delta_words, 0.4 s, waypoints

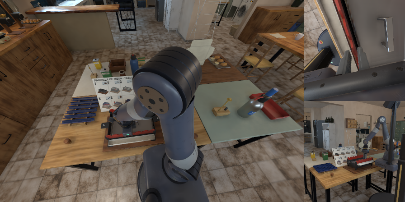R -134 624 240, -1 100 1, -14 -1 99, 18. Base. Head -8 52. Camera 793, 0 79 62, 100 0 0

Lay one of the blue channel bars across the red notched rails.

R up 13 B500500500 E500500
